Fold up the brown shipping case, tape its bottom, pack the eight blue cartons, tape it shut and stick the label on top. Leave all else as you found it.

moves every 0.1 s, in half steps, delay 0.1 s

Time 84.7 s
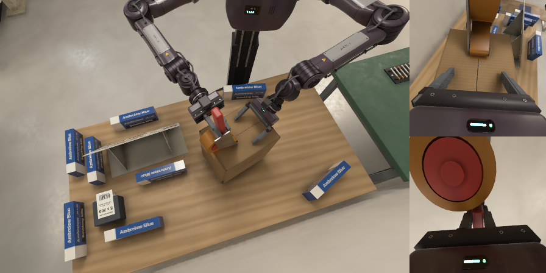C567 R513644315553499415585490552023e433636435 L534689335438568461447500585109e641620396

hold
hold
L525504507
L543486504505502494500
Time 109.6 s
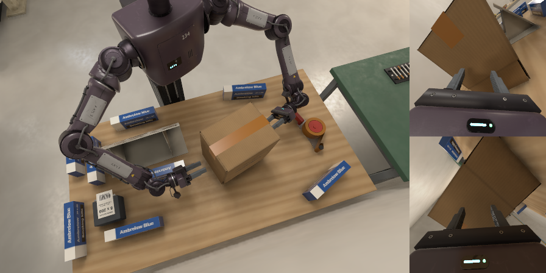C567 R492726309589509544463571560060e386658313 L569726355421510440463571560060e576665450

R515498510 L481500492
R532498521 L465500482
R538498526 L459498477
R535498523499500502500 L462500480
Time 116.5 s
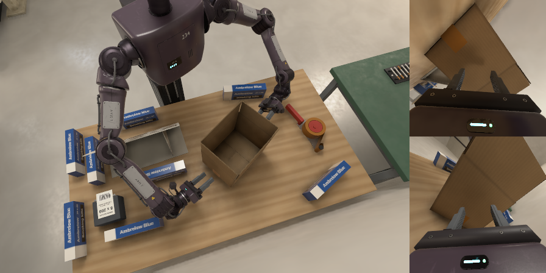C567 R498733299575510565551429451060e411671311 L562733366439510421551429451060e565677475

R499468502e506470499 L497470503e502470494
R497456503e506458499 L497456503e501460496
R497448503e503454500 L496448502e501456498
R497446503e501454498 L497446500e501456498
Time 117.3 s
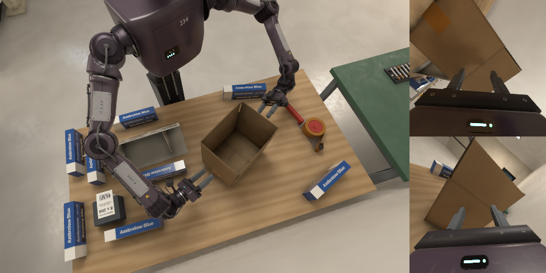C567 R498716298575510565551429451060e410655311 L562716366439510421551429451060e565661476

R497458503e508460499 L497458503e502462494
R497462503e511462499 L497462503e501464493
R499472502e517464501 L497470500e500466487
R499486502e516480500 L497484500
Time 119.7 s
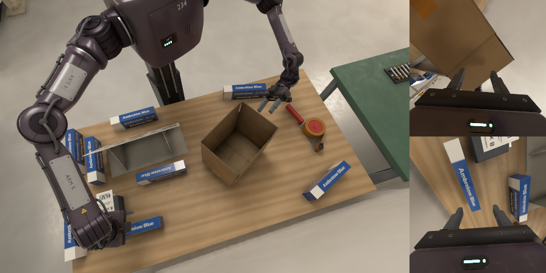C567 R419716248508599510488491599070e396611307 L562705366439510421551429451060e565649475

R478500485487486507500e492504504
R493500497496496502500e504504501
Re510504498
hold
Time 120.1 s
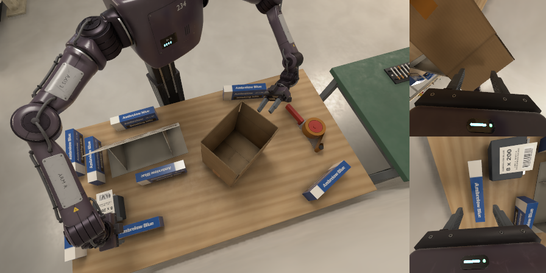C567 R412716243500600500475500597070e393612308 L562706366439510421551429451060e565650475

hold
hold
R501498506
hold
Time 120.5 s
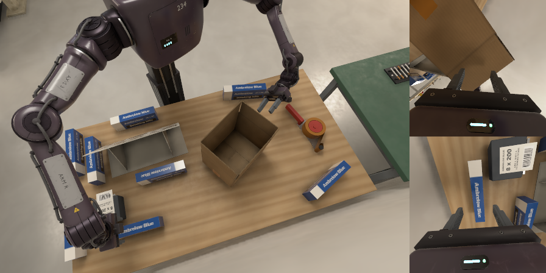C567 R413716243500600500475500597070e393612308 L562706366439510421551429451060e565650475

hold
hold
R500526503e515526494
R500558503
R500582503
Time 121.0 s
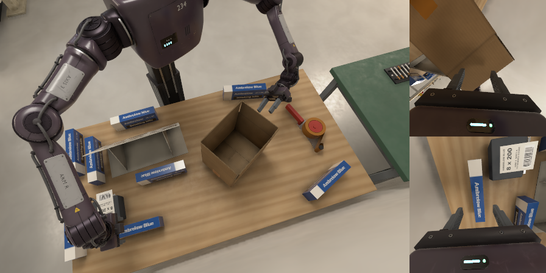C567 R413719243500600500475500597070e393614307 L562705366439510421551429451060e565650475

R503590500
R502584501499498502500
R502568504
R499556504
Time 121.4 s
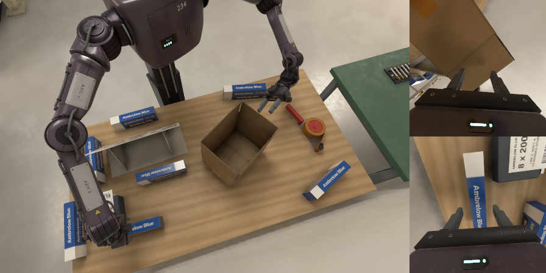C567 R413738243500600500474500597070e403626306 L562706366439510421551429451060e565650475

R497544503
R499524504
R500506503
hold
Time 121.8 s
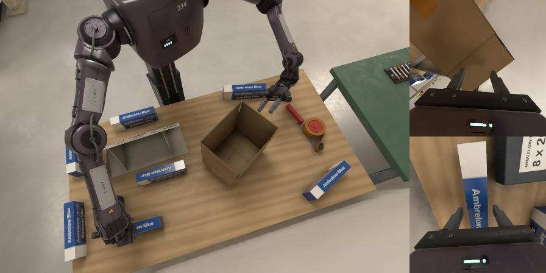C567 R413748243500600500474500597070e409635308 L562706366439510421551429451060e565650475

R499496504500500500460
hold
hold
hold
hold
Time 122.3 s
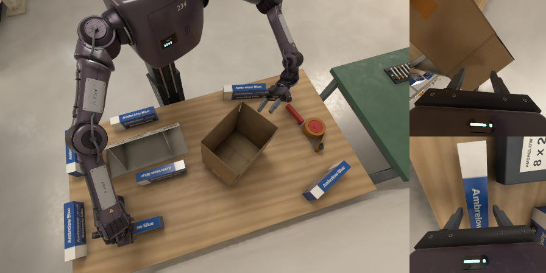C567 R413748243500600500474500597067e409636308 L562706366439510421551429451060e565650475

hold
hold
hold
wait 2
R499468504
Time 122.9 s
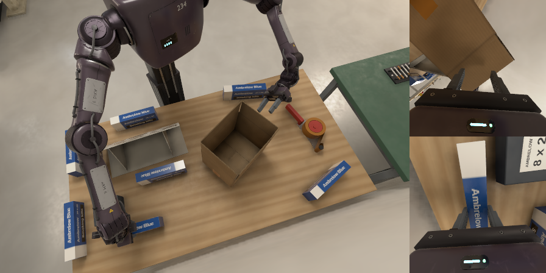C567 R413748243500600500474500597043e409635308 L562706366439510421551429451060e565650475

R502436504
R511410506
R528398513498498499500
R558398521500494500500
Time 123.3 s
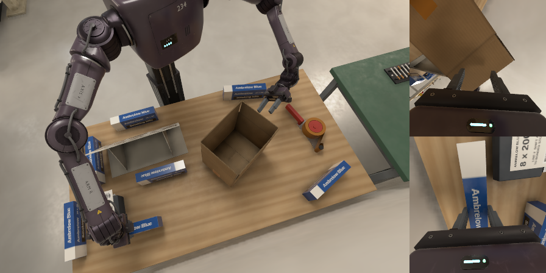C567 R415734243499600500474500597043e401625306 L562705366439510421551429451060e565650475

R581406527500490500500e495446496
R595412528501488498500e512454492
R597416529501488498500e521462494
R600418529500488500500e532466492
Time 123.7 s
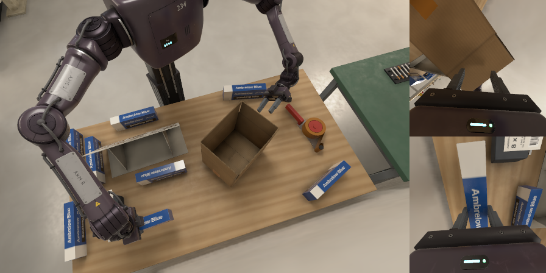C567 R433714248500600499467500594043e397613306 L562706366439510421551429451060e565650475

R597418529500488500500e540468491
R596416531500490500500e548468492
R596416531500490500500
R596418531500488500500
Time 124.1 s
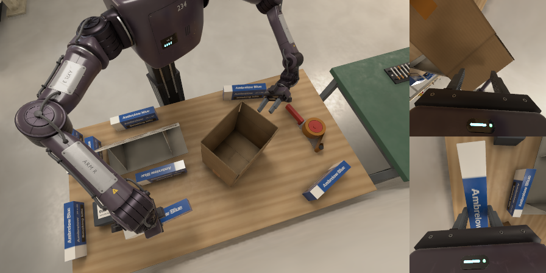C567 R454696254500600499459501591043e403605305 L562706366439510421551429451060e565650475

R597418529501488498500e572454499
R596420531500488500500e583442505
R595422535500488500500e582444512
R594430550500488500500e577446519
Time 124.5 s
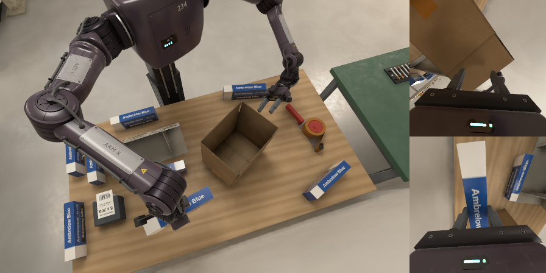C567 R476679260500600499451500587043e416595305 L562706366439510421551429451060e565650476

R589440564500488500500e569450522
R584456581500488500500e559462522
R578472594500488500500e551476520
R571484603500488500500e545476521
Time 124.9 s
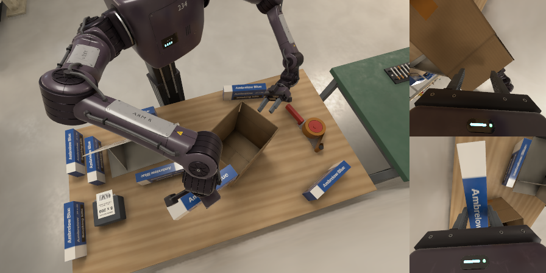C567 R496668276499600500443500582043e430584310 L562706366439510421551429451060e565650476

R564492608501488498500e545478521
R562498611501488498500e546486519
R560500610501488498500e552496519
R560498610500488500500e559500522
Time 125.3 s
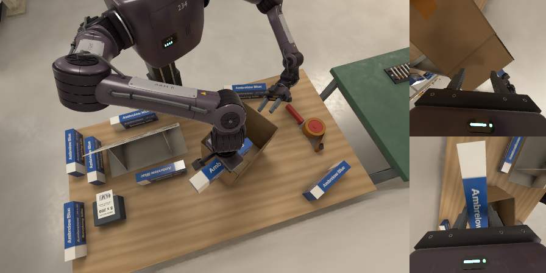C567 R511667299500600499436500577043e438579314 L562706366439510421551429451060e565650475

R560498610500488500500e563492533
R560498607501488498500e566486543
R553496599501490498500e561492542
R540496578500492500500e550500533
